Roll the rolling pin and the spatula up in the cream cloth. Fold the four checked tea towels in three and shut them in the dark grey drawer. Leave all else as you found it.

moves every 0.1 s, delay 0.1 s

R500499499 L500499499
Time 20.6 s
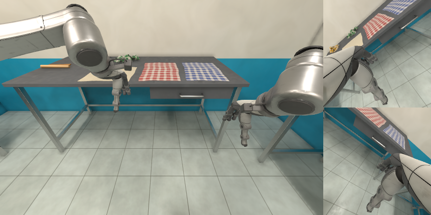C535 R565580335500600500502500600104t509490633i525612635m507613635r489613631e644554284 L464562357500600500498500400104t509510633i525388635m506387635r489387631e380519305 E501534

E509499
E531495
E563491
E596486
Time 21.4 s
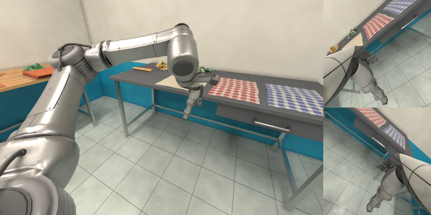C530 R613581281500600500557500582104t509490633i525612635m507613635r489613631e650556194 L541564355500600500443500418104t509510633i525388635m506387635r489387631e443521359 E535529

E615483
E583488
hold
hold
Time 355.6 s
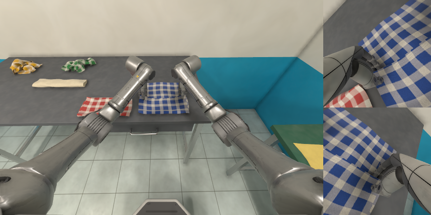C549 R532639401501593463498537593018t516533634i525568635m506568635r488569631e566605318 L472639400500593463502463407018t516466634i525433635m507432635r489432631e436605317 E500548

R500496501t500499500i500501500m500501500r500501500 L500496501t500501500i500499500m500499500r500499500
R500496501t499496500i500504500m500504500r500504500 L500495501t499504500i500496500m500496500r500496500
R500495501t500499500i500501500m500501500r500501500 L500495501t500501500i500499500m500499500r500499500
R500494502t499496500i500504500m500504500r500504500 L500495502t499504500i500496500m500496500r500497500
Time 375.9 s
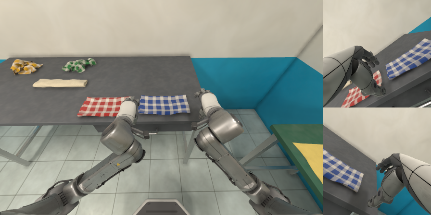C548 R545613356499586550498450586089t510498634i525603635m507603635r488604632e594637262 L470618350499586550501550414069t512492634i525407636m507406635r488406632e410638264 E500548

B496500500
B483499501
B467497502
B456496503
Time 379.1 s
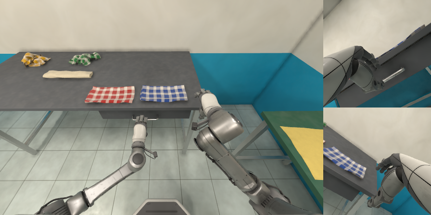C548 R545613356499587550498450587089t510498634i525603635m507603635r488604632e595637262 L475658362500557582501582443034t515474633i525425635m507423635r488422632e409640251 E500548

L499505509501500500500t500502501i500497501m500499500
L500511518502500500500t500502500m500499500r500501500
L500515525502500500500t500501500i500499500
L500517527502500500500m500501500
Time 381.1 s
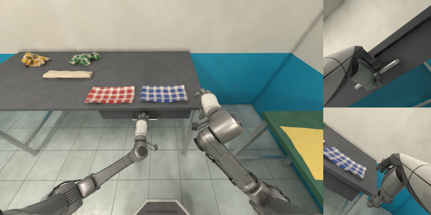C548 R545613356499587550498450587089t510498634i525603635m507603635r488604632e595637262 L475667377499553585501585447011t516466634i525440635m506437635r488440631e414639264 E500548

Lt501496500i500505500m500505500r501500500
Lt501496500m500505500r500499499
Lt501496501i499500500m500504500r500499499
Lt501496501
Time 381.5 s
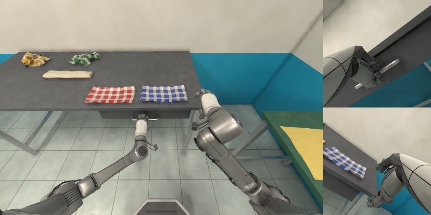C548 R545613356499587550498450587089t510498634i525603635m507603635r488604632e595637262 L475667377499553585501585447002t517462634i526443636m506444636r489440631e414639265 E500548

Lt500499500i499503499
Lt501485494i498512496m500505497r500502499
Lt503471486i496520491m499509495r500504498
Lt505462479i495525487m499512493r500506498
Lt504464480m499510494
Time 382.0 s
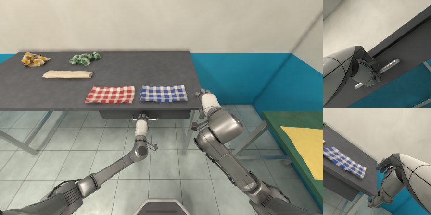C549 R545613356499587550498450587089t510498634i525603635m507603635r488604632e595637262 L475667377499553585501585447000t517458634i526444636m506447635r488441631e414639265 E500548

Lt504465481i493523489m499509495
Lt504466481i494524488r500505498
L500497494t504466481
L500497491t504465481
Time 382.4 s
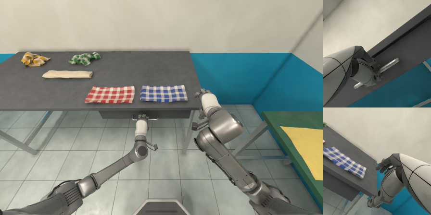C549 R545613355499587550498450587089t510498634i525603635m507603635r488604632e595637262 L475667377499553585501585447000t518456633i525445636m508448634r488443631e414639264 E500548

L501497488t504465481
L501497486t503466481r501505498
L501497486t503465481
L501497485t503465481
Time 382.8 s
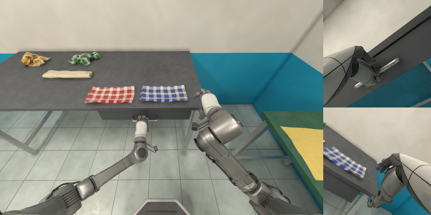C549 R545613355499587550498450587089t510498634i525603635m507603635r488604632e595637261 L475667374499553585501585447000t518456633i526444636m508448634r489442631e413639262 E500548

L501497480499500500500t503465481
L501497474498500500500t503466481i493525487
L501497471498500501500t503466481
L501497471498500501500t503466481r500506497
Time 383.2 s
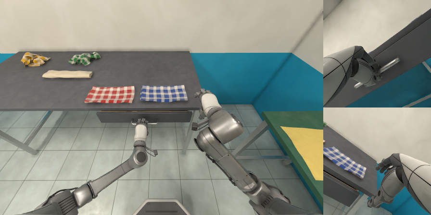C549 R545613355499587550498450587089t510498634i525603635m507603635r488604632e595637261 L475667368499555584501584445000t518456633i526444636m508448634r489442631e412640257 E500548

L501497471498501500500t503466481
L501497471498501500500t503465481
L501497471498500500500t503466481
L501497471497500500500t503466481r500505498
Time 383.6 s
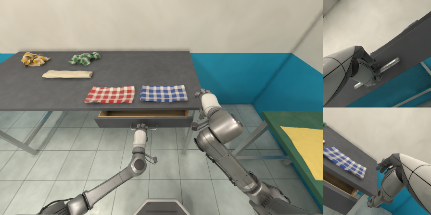C549 R545613355499587550498450587089t510498634i525603635m507603635r488604632e595637261 L475668358500558582501582442000t518456633i526444636m508448634r489443631e410641249 E500548

L501497471497500501500t503465481
L501497471498500501500t503465481
L500497471498500500500t503466481
L500497471497500500500t503465481r500506497
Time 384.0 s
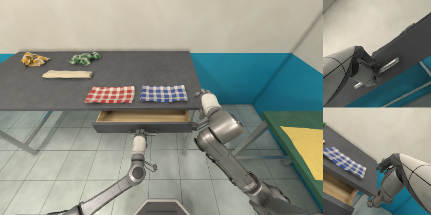C549 R545613355499587550498450587089t510498634i525603635m507603635r488604632e595637261 L475668348499561579501579439000t518456633i526444636m508448634r489443631e408641240 E500548

L501497471497500500500t503466481e494498481
L501497471498500500500t503465481
L500497471498500500500t503465481
L500497471497500500500t503465481
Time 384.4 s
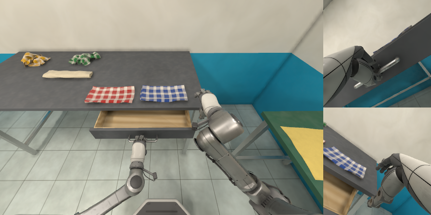C549 R545613355499587550498450587089t510498634i525603635m507603635r488604632e595637261 L475668338499564577501577436000t517456633i526445636m508448634r489443631e407640233 E500548

L500497471497500501500t503465481
L500497473498500501500t503466481
L500497481499500500500t503466481
Lt503466481
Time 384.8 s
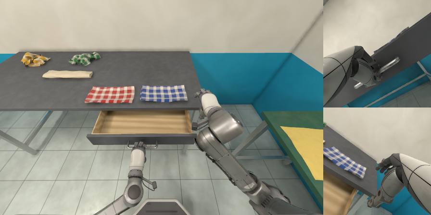C549 R545613355499587550498450587089t510498634i525603635m507603635r488604632e595637262 L475668329499566575501575434000t517456633i526445636m508448634r489443630e405639225 E500548

L500497494t503465481m498508496
Lt503466481
L500497494t502468483i494522489m498507496r500505498
L500497491499500500500t501472486i494520490m499505497
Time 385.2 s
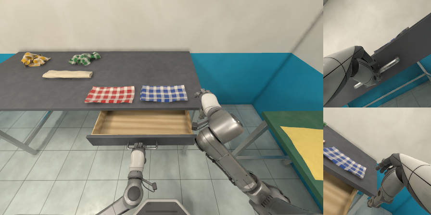C549 R545613355499587550498450587089t510498634i525603635m507603635r488604632e595637262 L475668328499567575501575433000t518456633i526445636m506448634r489443630e405639224 E500548

L500497487498500500500t500475489i495519492m500504498r500504498
L500497485498500501500t500477490i495517492m501503498
L500497485498500501500t500479491i495517492
L500497485498500500500t499479491i494516493m500503498
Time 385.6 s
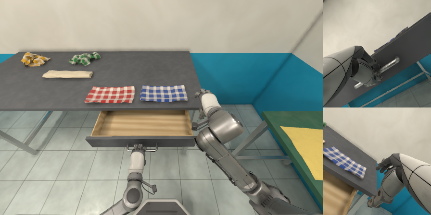C549 R545613355499587550498450587089t510498634i525603635m507603635r488604632e595637262 L475668325499568573501573432000t517457633i529445636m507448634r488443630e405639222 E500548

L501497484498501500500t499480492i492514494m499502499r500503499
L501497485498501501500t499481492i493515494
L500497485t499482493i494517493
L500497485498500500500t499482493
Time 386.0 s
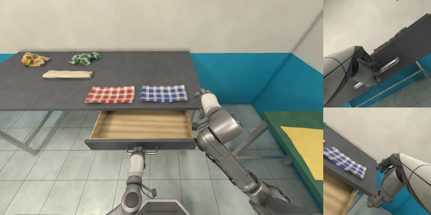C549 R545613355499587550498450587089t510498634i525603635m507603635r488604632e595637262 L476668321500571571501571429000t517457633i527443636m506447635r488442631e405638218 E500548

L500497485498500500500t499482493i495518492r501504498
L500497485498500500500t499483493
L500497485t499482493
L500497485498500500500t499482493m500502499
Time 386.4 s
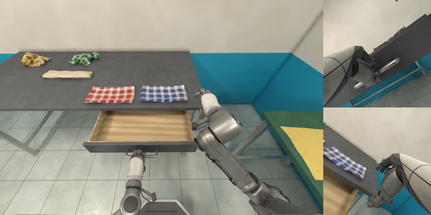C549 R545613356499587550498450587089t510498634i525603635m507603635r488604632e595637262 L476668317500573569501569427000t517457633i526444636m506447635r489442631e405637215 E500548

L500497486t499482493
L500497486498500501500t499482493
L500498485t499482493
L500498485498500500500t498482493
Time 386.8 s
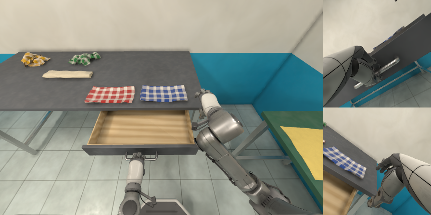C549 R545613356499587550498450587089t510498634i525603635m507603635r488604632e595637262 L476668313499574567501567426000t517457634i527444636m506447635r489442631e405637212 E500548

L500497485498501500500t498483493
L500497485498501500500t498483493e496497494
L500498486t498482493
L500498489499500501500t498482493
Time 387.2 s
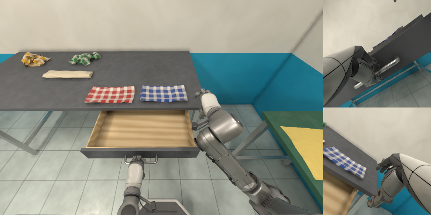C549 R545613356499587550498450587089t510498634i525603635m507603635r488604632e595637262 L476668309500576565501565424000t517457634i527444636m506447635r489443631e404635209 E500548

Lt498483493
Lt498483492
Lt498483492
Lt498483493
L500498492499500500500t498483493
L500498489t498483493m500501499
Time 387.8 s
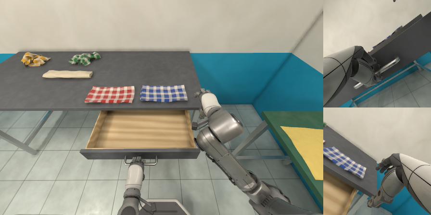C549 R545613356499587550498450587089t510498634i525603635m507603635r488604632e595637262 L476668308499577564501564423000t517457633i527445636m506447635r489443631e404635208 E500548

L500498487499501500500t498483493
L500498487498501500500t498483493
L500498487t498483493r500503499
L500498487498500500500t498483493
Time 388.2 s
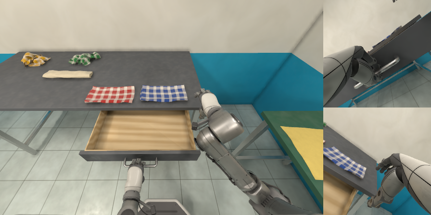C549 R545613356499587550498450587089t510498634i525603635m507603635r488604632e595637262 L476668305500578563501563422000t517457633i527445636m506447634r489443630e403634206 E500548

L500498487t498483493
L500498487498500501500t498483493
L500498487t498483493m500501500
L500498486t498483493
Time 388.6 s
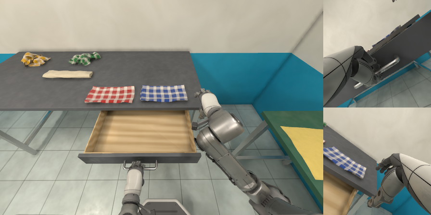C549 R545613356499587550498450587089t510498634i525603635m507603635r488604632e595637262 L476668302500579561501561421000t517457633i527445636m506447635r489443631e404633203 E500548

L500498486498501500500t498483493i494517492
L500498487t498483493r500504498
L500498488498500500500t498483493i493516493m500505497
L501498487t498482493r500502499
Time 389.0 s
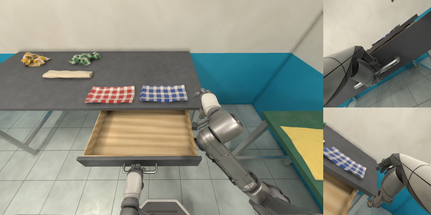C548 R545613356499587550498450587089t510498634i525603635m507603635r488604632e595637262 L476668299500581559501559419000t517457633i530446635m506448635r489444630e403632201 E500548

L501497487498501501500t498482493
L501497487t498482493i491516492m500503498
L501498487499501501500t499482493i491517492
L500498488499501500500t499482493
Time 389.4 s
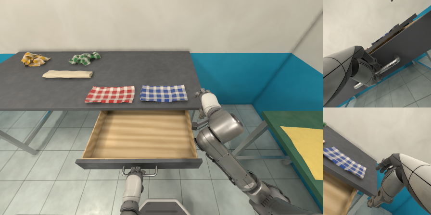C549 R545613356499587550498450587089t510498634i525603635m507603635r488604632e595637262 L476668295500582557501557418000t517457633i528445636m507449634r489443630e403631198 E500548

L500497490499500500500t498483493m499504498
Lt498484494
Lt498484494
Lt498483493
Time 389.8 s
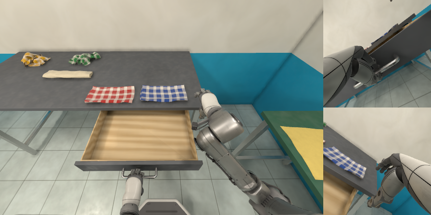C548 R545613356499587550498450587089t510498634i525603635m507603635r488604632e595637262 L476668293499583556501556417000t517457633i524445636m506448634r489443631e403630196 E500548

Lt498487495i497514494m500503498r500502499
Lt499496498i499505498m500501499r500501500
Lt500501500i501500500m500499500r500499500
Li501500500
L500498497t500501500i499501499m500500499r500500499
Lt500501500i499501499m500500499r500500499
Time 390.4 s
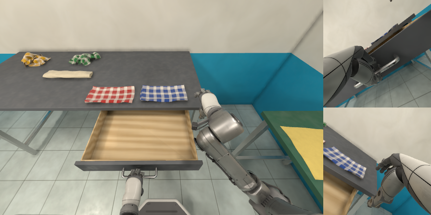C548 R545613356499587550498450587089t510498634i525603635m507603635r488604632e595637262 L476668293500583556501556417000t517458633i526441637m506445635r489440631e403630196 E500548

Lt500503500i499500499m500499499r500498499
Lm500499499
L500498498t500501500i499500499
Lt500499500
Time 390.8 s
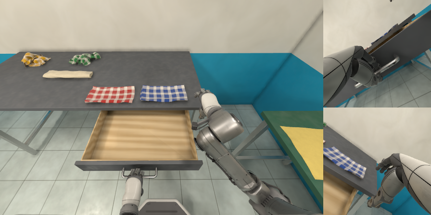C548 R545613356499587550498450587089t510498634i525603635m507603635r488604632e595637263 L476668293500583556501556417003t517460633i525440636m506443635r489438631e403630197 E500548

Lt500499500i499499499m499500499r500500499
Lt500502500i500494499m499493499r500497500
L500499499t500501500i500495499r500498500
L500499500t499505501i501494501m500490500r500495501
L500500501i501497501m501495501
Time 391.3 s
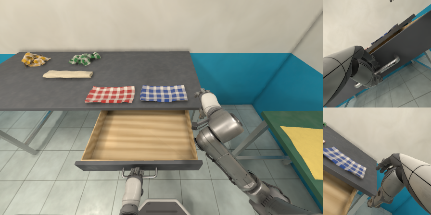C548 R545613356499587550498450587089t510498634i525603635m507603635r488604632e595637263 L476668293500583556501556417009t517461633i524436634m506437634r489435631e403630197 E500548

L500500501t499507501i501495501m501495502r500494501
Lt499503500i500499500m501499501r499498500
L500500500t499505500i500496500m500497500r499496500
Lt499506500i500495500m500495500r500495500
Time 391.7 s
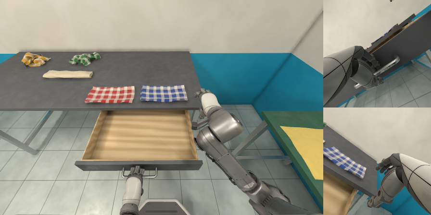C548 R545613356499587550498450587089t510498634i525603635m507603635r488604632e595637263 L476668293500583556501556417021t516467634i525431636m507431636r489430631e403630197 E500548

hold
Lm500495501
Lm500494501
hold
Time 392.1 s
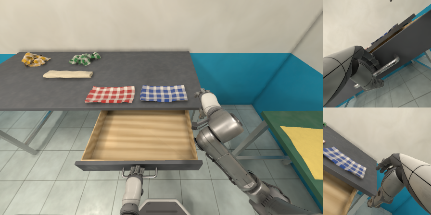C548 R545613356499587550498450587089t510498634i525603635m507603635r488604632e595637263 L476668294500583556501556417030t515473634i525426636m506429635r489425632e403631197 E500548

Lm500493501
Li500499500m500493501
L499497498t500501500m500492501r500499500
L498494496m500491502
L497490494501501500500t500501500i500499500m500492502
L496486492t500501500i500499500m500494501r500499500e492494497
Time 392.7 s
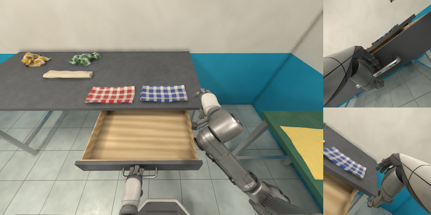C548 R545613356499587550498450587089t510498634i525603635m507603635r488604632e595637263 L475666292500583556501556417034t515474634i525425636m506422636r489424632e403630196 E500548

L495484492501500500500t500501500i500499500m500498500e493494495
L494481494t500502500i500499500m500502499r500498500e494493494
L489475498503500500500i500498500m500503499e490492496
L484468502505500500500t500502500e485490498
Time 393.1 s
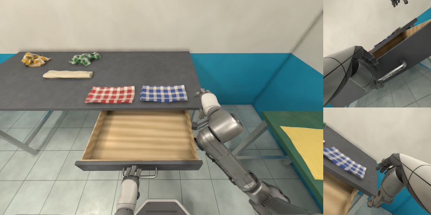C548 R545613356499587550498450587089t510498634i525603635m507603635r488604632e595637263 L473659290500582557501557418037t514475634i525423636m506420636r489422632e400627194 E500548

L482466506506500500500t500502500i500498500r500499500e484490501
Rt500499500i499502500m500502500r500502500 L484468510506500500500r500499500e486492504
R499500499t500498500i499503500m500503500r500503500 L489476515t499504500i500496500m500497500r500496500e492499509
R499500500t500499500i500501500m500501500r500501500 L493484520t500501500i500499500m500499500r500499500e499506513
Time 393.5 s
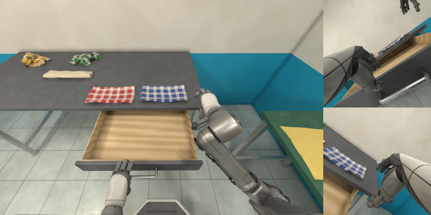C548 R545613356499587550498450587091t510498634i525605635m507604635r488605632e595637263 L466645294500577563501563423040t514477634i525421636m506421635r489421632e393623194 E500548

R498500501t499497500i500503500m500503500r501503500 L495488527500499500500t499504500i500497500m500496500r500496500e504512519
R496500502t500499500i500501500m500501500r501502500 L496490533499499500500t500501500i500499500m500499500r500499500
R495500502t499496500i500504500m500505500r500505500 L497491538499500501500t499504500i500496500m500496500r500496500
R495500502t500499500i500501500m500502500r500502499 L498492539t500501500i500499500m500499500r500499500e506517536
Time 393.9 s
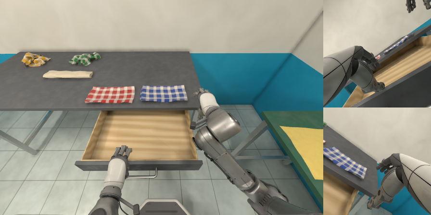C548 R543613357499587550498450587096t510495634i525607635m507607635r489608632e594637263 L464641307500578563501563422046t513480634i525418636m506418635r489418632e394628202 E500548

R494501503t499496500i500504500m500504500r500504499 L499492539499500500500t499504500i500496500m500496500r500496500e505515539
R494501504m500503500r500503500 L499491538t500501500i500499500m500499500r500499500e506513539
R494502504m500503500 L501490537498500500500t499504500i500496500m500496500r500496500e508512540
R493503505499500500500t500499500 L503489536497500500500t500501500i500499500m500499500r500499500e510511544
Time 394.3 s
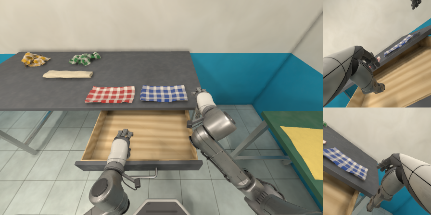C548 R541614359499587550498450587104t509491633i525612635m507612635r489613631e592638265 L463637324500579561500561421052t513483634i525415636m507415635r489414632e396634218 E500548

R491504507498500500500 L506488536496500500500t499504500i500496500m500496500r500496500e513510547
R490505509498500500500 L509488538496499500500t500501500i500499500m500499500r500499500e516509551
R489506511 L511487540496499500500t499504500i500496500m500496500r500496500
R488507511499500500500 L513487540496500500500t500501500i500499500m500499500r500499500
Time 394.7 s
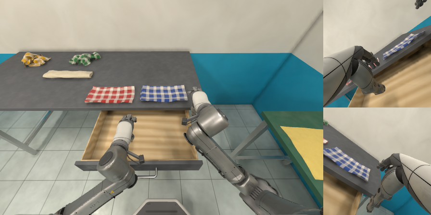C548 R537616362499588548498452588104t509490633i525612635m507612635r489613632e588638268 L466633340500583556501556417058t513486634i525412636m507412635r489411632e402638238 E500548

R488507511498500500500 L514487538496500500500t499504500i500496500m500496500r500496500
R488506512 L514487537496500500500t500502500i500498500m500499500r500498500e518496549
R489507512499501500500 L514488535496500500500t499505500i500495500m500496500r500495500e516493547
R489507511498501500500 L514489533496500500500t500502500i500498500m500498500r500498500
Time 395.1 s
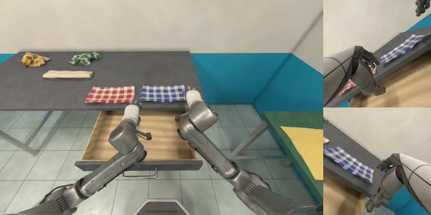C548 R531620368500589546498454589104t509490633i525612635m507612635r489613632e584638272 L472628357500586550501550414065t512490634i525408636m507408635r489408632e410639259 E500548

R490506510 L513489529496500500500t499505500i500496500m500495500r500496500
R491505509499500500500 L511490526496500500500t500503500m500497500
R493504506499500501500 L509492521497500500500t499506500i500495500m500494500r500495500
R494502504499500501500 L506494516497500500500t499507499i500493500m500493500r500492500
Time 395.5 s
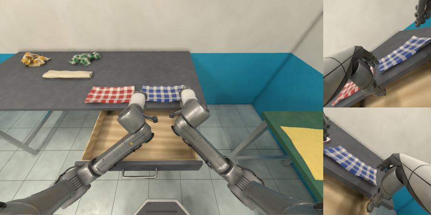C549 R527623372500590543499457590104t509490633i525612635m507612635r489613632e579637275 L477625369500590544501544410075t511494634i525404636m507404635r489403632e418636275 E500548

R497500502499500500500 L504496508t499510499i500490500m500490500r500490500
Lt498510499i499492500m500490500r500490500
R500499499 Lt499509499i499494500m500491500r500491499
Li500494499
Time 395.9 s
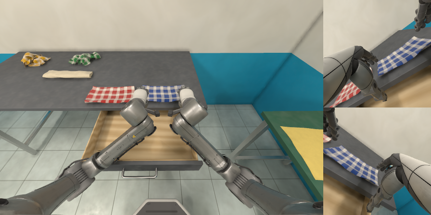C549 R526623373500591542499458591104t509490633i525612635m507612635r489613632e578637277 L479624373500591542501542409098t509506633i525392636m507392636r489391632e421634281 E500548

hold
Lt500501500r500499500e494496505
Le478485516
Le463472528
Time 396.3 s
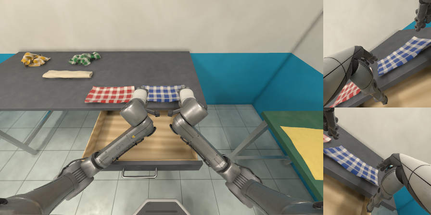C549 R526623373500591542499458591104t509490633i525612635m507612635r489613632e578637277 L478624373500591542501542409104t509510633i525387635m507388635r488387631e419633281 E500548

Le459463533
L500499499e462457534
Le467454533
Le472451532
